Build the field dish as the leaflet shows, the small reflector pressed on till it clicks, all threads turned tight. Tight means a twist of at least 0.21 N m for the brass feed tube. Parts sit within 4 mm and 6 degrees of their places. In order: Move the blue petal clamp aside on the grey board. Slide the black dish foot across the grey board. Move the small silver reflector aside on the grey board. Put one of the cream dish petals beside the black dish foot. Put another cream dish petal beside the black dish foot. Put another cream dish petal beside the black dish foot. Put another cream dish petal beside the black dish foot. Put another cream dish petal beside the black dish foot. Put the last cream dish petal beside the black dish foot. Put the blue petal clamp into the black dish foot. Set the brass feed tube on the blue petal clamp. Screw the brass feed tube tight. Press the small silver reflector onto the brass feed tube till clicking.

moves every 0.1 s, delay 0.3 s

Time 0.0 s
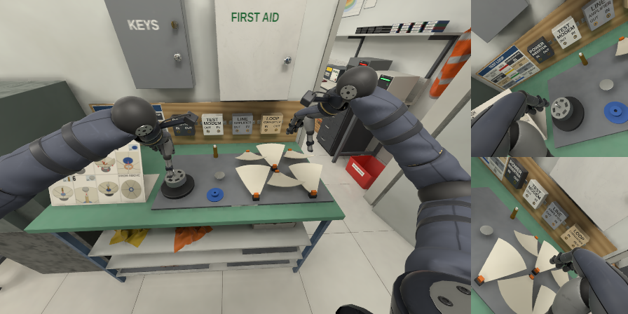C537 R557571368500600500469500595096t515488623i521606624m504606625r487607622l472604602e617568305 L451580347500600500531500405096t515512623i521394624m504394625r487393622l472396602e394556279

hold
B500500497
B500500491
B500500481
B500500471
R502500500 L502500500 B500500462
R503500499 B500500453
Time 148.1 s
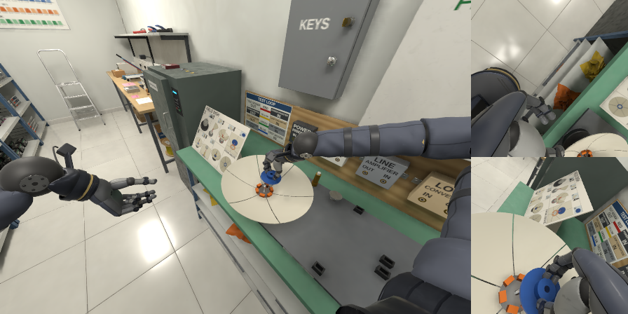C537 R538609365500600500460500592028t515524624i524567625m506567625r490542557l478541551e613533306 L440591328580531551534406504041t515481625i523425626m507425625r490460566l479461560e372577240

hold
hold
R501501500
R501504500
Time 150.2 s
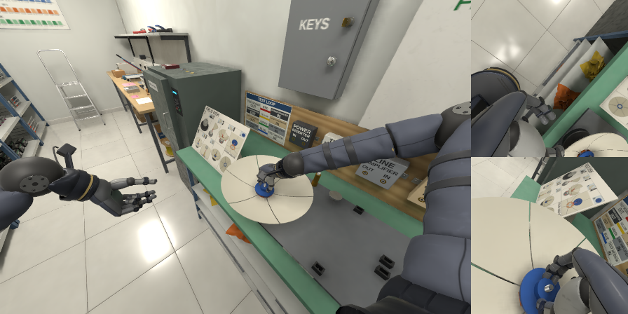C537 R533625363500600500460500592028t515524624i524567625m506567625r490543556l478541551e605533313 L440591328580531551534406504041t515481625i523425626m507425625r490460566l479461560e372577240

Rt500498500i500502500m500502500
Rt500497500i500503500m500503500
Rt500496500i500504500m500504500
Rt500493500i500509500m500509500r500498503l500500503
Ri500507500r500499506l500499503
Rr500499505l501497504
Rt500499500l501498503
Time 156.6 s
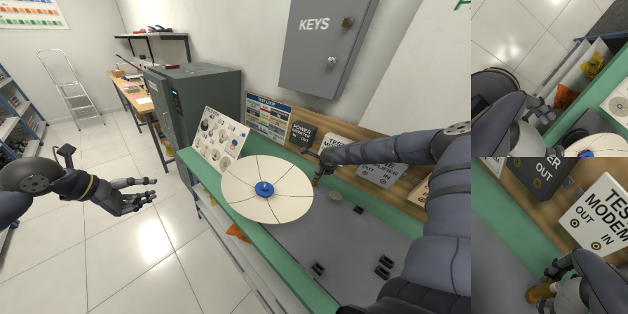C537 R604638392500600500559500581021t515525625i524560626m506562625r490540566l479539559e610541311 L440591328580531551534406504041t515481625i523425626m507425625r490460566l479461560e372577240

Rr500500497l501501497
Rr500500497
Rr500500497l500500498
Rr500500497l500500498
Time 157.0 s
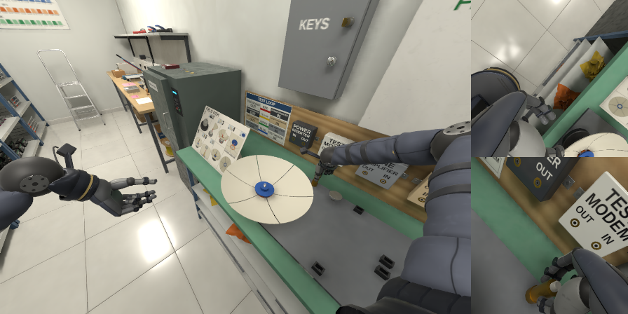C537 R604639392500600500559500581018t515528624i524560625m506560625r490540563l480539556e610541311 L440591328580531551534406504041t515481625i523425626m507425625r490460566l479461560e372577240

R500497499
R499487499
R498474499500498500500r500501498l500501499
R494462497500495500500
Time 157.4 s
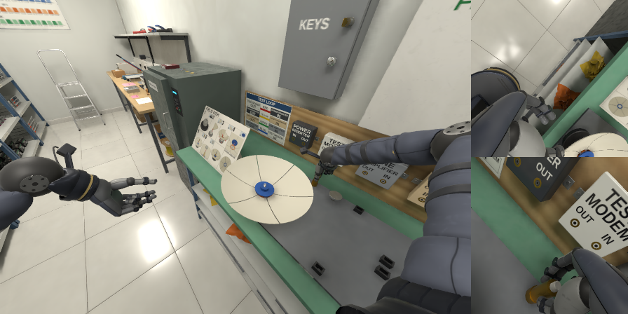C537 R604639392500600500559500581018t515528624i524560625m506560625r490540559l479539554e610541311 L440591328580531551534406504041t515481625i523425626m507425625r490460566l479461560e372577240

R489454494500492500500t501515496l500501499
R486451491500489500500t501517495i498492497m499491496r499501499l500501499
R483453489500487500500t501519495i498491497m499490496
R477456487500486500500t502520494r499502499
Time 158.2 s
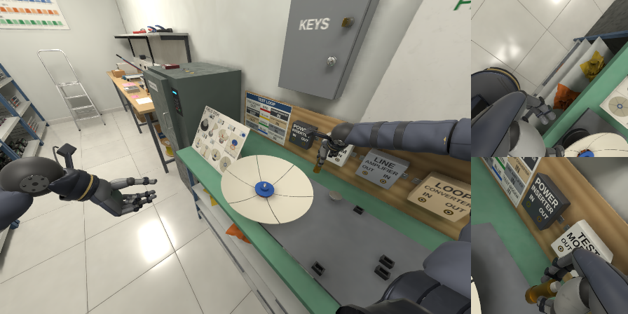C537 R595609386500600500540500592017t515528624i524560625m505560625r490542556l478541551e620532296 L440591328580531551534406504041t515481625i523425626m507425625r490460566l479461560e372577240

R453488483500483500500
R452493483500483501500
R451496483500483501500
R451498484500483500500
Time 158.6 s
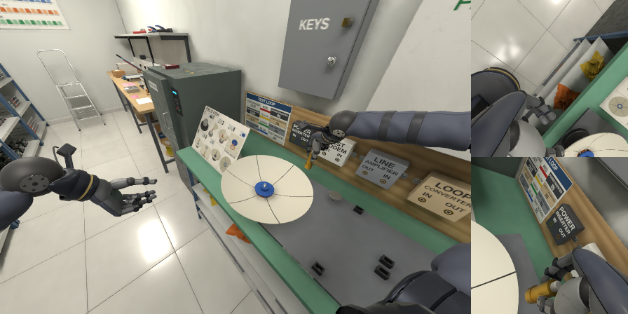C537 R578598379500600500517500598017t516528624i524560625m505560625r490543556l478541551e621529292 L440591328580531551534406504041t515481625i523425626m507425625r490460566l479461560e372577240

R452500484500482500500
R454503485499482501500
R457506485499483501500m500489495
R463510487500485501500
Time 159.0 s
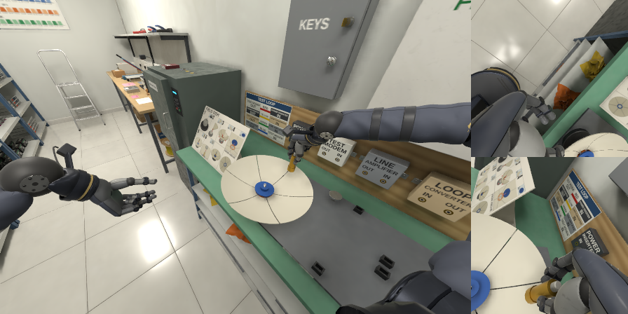C537 R557596372501600501492499600017t516528624i524560625m505560625r490543556l478541551e617524295 L440591328580531551534406504041t515481625i523425626m507425625r490460566l479461560e371577240

R470513490500487501500
R481516494500492500500
R491517497500496500500
R497511498
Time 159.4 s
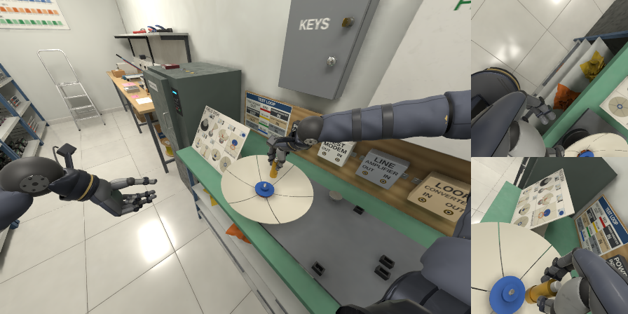C537 R539599365500600500467500594017t516528624i524560625m506560625r490543556l478541551e610520301 L440591328580531551534406504041t515481625i523425626m507425625r490460566l479461560e372577240

hold
hold
R500499500
R500500500
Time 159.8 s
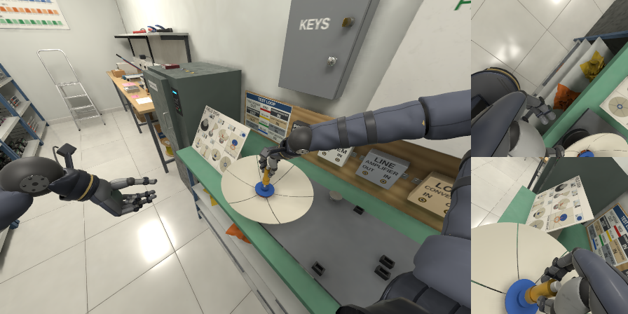C537 R533605363501600500459501591017t516528624i524560625m506560625r490543556l478541551e606521305 L440591328580531551534406504041t515481625i523425626m507425625r490460566l479461560e372577240

R500503500501500500500
R500505500
R500506500501500499500
R500505500
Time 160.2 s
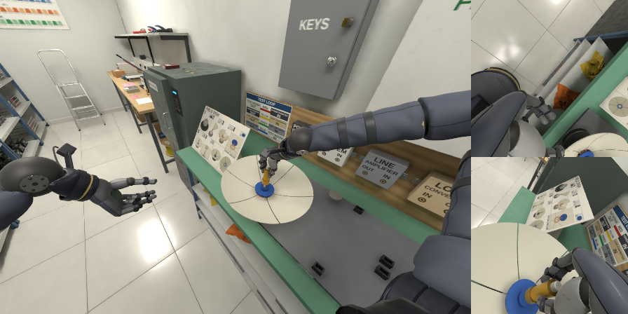C537 R533605363500600500459500591017t516528624i524560625m506560625r490543556l478541551e606521305 L440591328580531551534406504041t515481625i523425626m507425625r490460566l479461560e372577240

R499505500
R499505500
R500505500t500518495
R501504499
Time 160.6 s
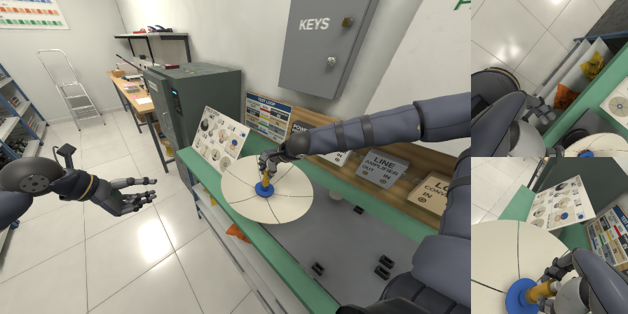C537 R533608364501600501459499591017t516528624i524560625m506560625r490543556l478541551e606522306 L440591328580531551534406504041t515481625i523425626m507425625r490460566l479461560e372577240

R500502500
R500501500
hold
hold
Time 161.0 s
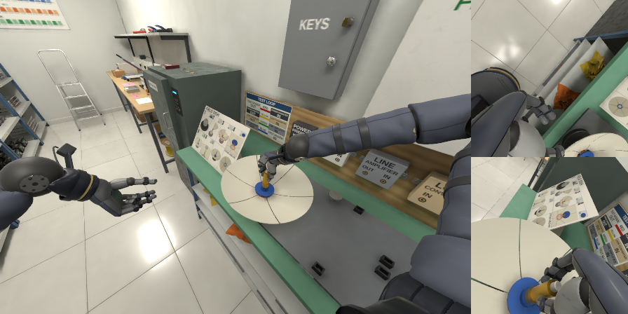C537 R533610364501600501459499591017t515528624i524560625m506559625r490543556l478541551e606523307 L440591328580531551534406504041t515481625i523425626m507425625r490460566l479461560e372577240

R501501499499500501500
R501501499499504501500
R501501499499521501500e495505507
R501501499499539500500
R501501500500549500500
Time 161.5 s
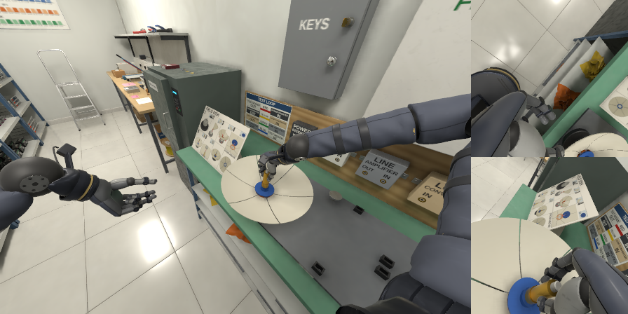C537 R533610364501600501459500591017t515528624i524560625m506559625r490543556l478541551e606523307 L440591328580531551534406504041t515481625i523425626m507425625r490460566l479461560e372577240

R500501500500553499500e459496526
R500501499500553499500
R500501500500553500500
R500501500500553500500
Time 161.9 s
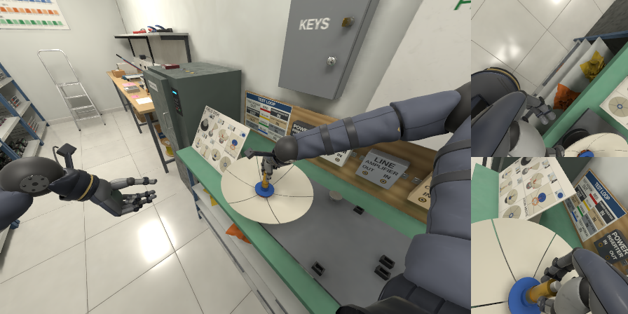C537 R533610364499600500507500600017t515528624i524560625m506560625r490543556l478541551e598522313 L440591328580531551534406504041t515481625i523425626m507425625r490460566l479461560e372577240

R500501499500551499500t501515496i499493498m500491496e469517519
R500502499499533499500t501506499i500498500m500496499
R500502500499513500500t500499500i500501500m500501500
Rt501498500i500502500m500502500
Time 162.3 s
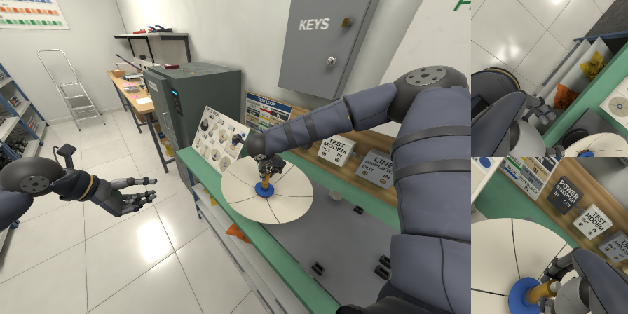C537 R533610364499600500576500566017t514528624i524560625m506560625r490543556l478541551e580522322 L440591328580531551534406504041t515481625i523425626m507425625r490460566l479461560e372578240

Rt501497500i500504500m500503500
Rt500496500i500504500m500504500
Rt500495500i499509500m500508500r500498503l501498502
R500499500t501498500i500507500m500507500r500498506l500498505
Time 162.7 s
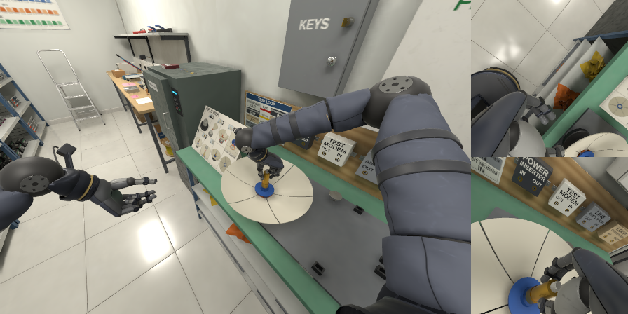C537 R533610363500600500592500540021t514526624i524561625m506562626r490543556l478541551e576526325 L440591328580531551534406504041t515481625i523425626m507425625r490460566l479461560e371577240

Rr500498506l501498505
Ri500501500r500500503l500500503
Rr500500502l500500502
Rr500500502l500500502
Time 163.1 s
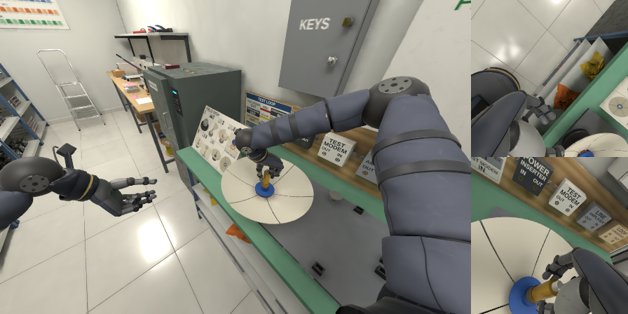C537 R533610363500600500591500540033t514522624i524570625m506569626r490541559l479540553e576526325 L440591328580531551534406504041t515481625i523425626m507425625r490460566l479461560e372577240

hold
Rr500500502l501500502
Rr500500502
R500500500500498500500r500500502e503502500
R500500500500480500500e514501496
R500500500500459500500
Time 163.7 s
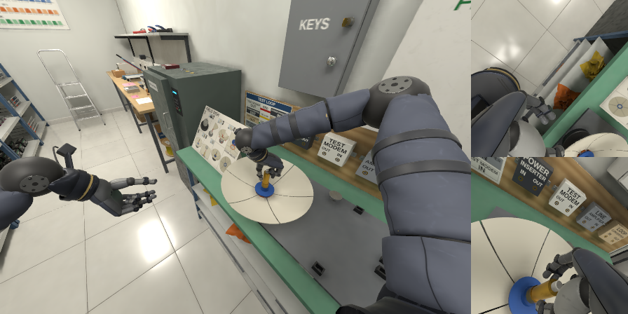C537 R533610363500600500591500540034t515522624i524571625m506571626r490540564l479539559e576526325 L440591328580531551534406504041t515481625i523425626m507425625r490460566l479461560e372577240

R501500499500449501500
R501499499500447501500
R500499499500447500500
R500500500501447500500e542503474
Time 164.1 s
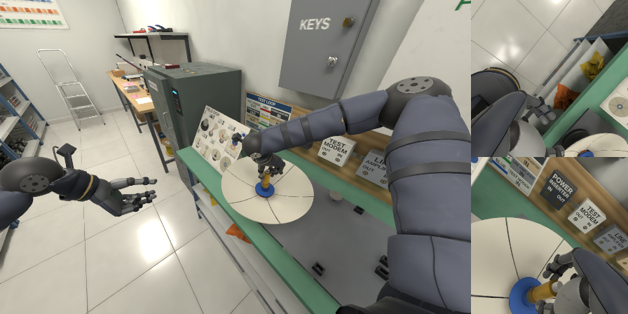C537 R533610364500600500569500573034t515522624i524571625m506571626r490540566l479539559e582526323 L440591328580531551533406504041t515481625i523425626m507425625r490460566l479461560e372577240

R500501500500447501500
R500500499500448501500e527497476
R500499500500458501500e509485484
R500499501501470501500e495478491
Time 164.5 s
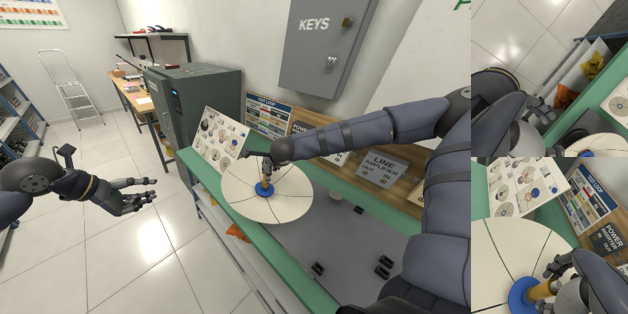C537 R533610363501600500496500600034t515522624i524571625m506571626r490540566l479539559e600527314 L440591328580531551534406504041t515481625i523425626m507425625r490460566l479461560e372577240

R500500501500477501500
R500499500500479500500e492486498
R500499501500479500500
R501500501500477500500
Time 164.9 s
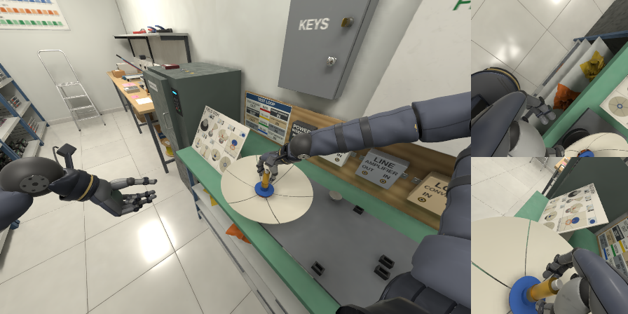C537 R533611363500600500446500584034t515522624i524571625m506571626r490540566l479539559e605522307 L440591328580531551534406504041t515481625i523425626m507425625r490460566l479461560e371578240

R501501501500475501500
R502500500500474501500
R501500500500473500500
R500499500501467500500
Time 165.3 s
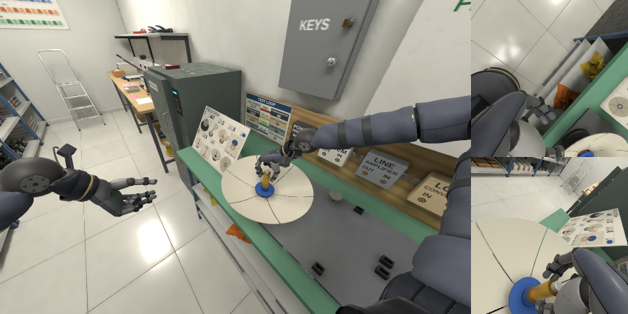C537 R533611364501600500422501563034t515522624i524571625m506571626r490540566l479539559e607524307 L440591329580531551534406504041t515481625i523425626m507425625r490460566l479461560e372578240

R499499500501461500500
R500500500500456500500e481510520
R500501500500451500500e467496526
R500501500500447500500e458493529
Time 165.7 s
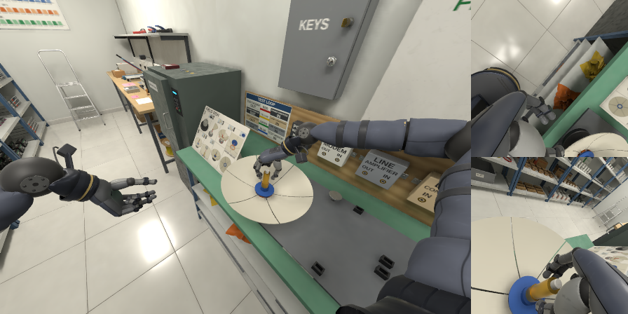C537 R533610364500600500402500518034t515522624i524571625m506571626r490540566l479539559e612538309 L440591328580531551534406504041t515481625i523425626m507425625r490460566l479461560e372578240

R499500500500446500500e450490529
R498499500500457500500e455489522
R499499500500478500500
hold
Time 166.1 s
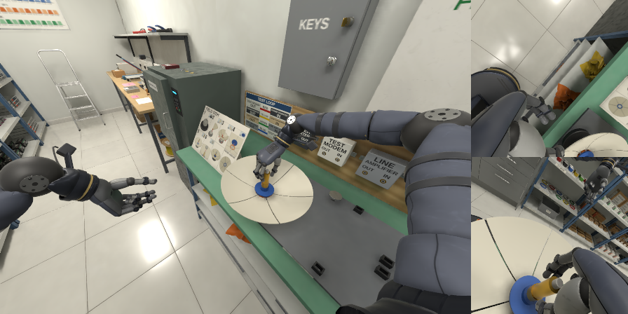C537 R533610363500600500415500447034t515522624i524571625m506571626r490540566l479539559e599538318 L440591328580531551534406504041t515481625i523425626m507425625r490460566l479461560e371577240

R503501499500499499500
R502500500t500505500i500495500m500494500
hold
Rt500505500i500495500m500494500
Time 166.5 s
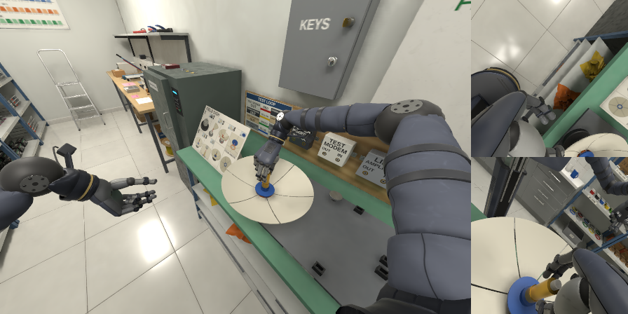C537 R533610363499600500434500425034t515522624i524571625m506571626r490540566l479539559e588536324 L440591328580531551534406504041t515481625i523425626m507425625r490460566l479461560e372577240

Rt500504500i500495500m500494500
Rt500504500i500495500m500494500
Rt500504500i500497500m500499499
Rt500504499m500497498
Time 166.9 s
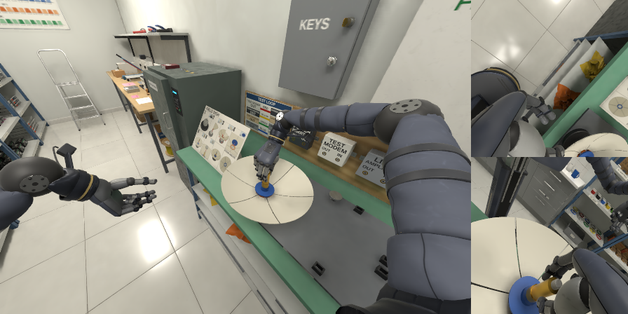C537 R533610363500600500434500424023t515527624i524565625m506565626r490540566l479539559e588536324 L440591328580531551534406504041t515481625i523425626m507425625r490460566l479461560e372577240

Rt501511497i499495498m500493497r500500498l500500498
Rt502518494i498491497m500489496r500500497
Rt502516495m500490496l501500497
R501500500500510500500t502515495r500500497
R501500500500531500500r500500497l501501498e523492486
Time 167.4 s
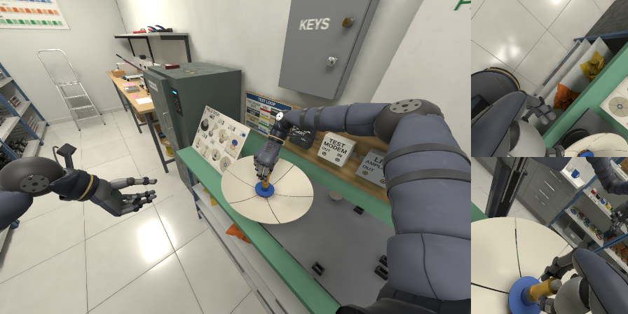C537 R533610363500600500434500424018t515530624i524563626m506563626r490540565l479539558e588536324 L440591328580531551534406504041t515481625i523425626m507425625r490460566l479461560e372577240

R501500500500548500500t502517495i499491497l500500498
R501500500500554500500t502518494i499490497m499490496r500500497l500500498
R501500500501554500500l500500498e529481472
R500500500501554500500r500501497l500501498
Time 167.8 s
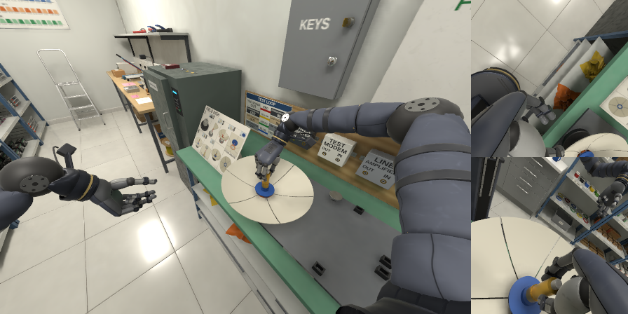C537 R533610363501600500415500447017t515530624i524563625m506562625r490540561l479540555e592535322 L440591328580531551534406504041t515481625i523425626m507425625r490460566l479461560e372577240

R498500499500553500500e493455480
R498500499500551500500
R500500500500547500500r500501498l500501499
R500500500501532500500e454460495
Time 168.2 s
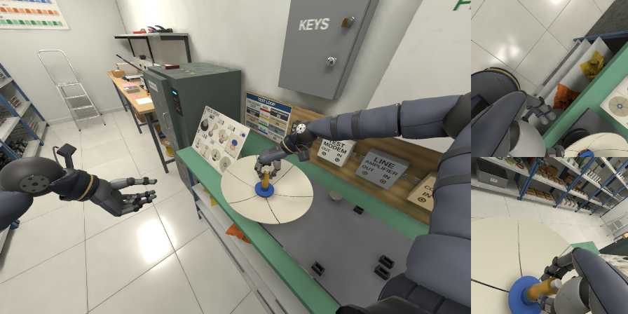C537 R533610364500600500403501525017t515530624i524562625m506561625r490541558l479540553e603526311 L440591329580531551534406504041t515481625i523425626m507425625r490460566l479461560e371578240

R500499500501515500500
Rr500502499l500501499
hold
hold
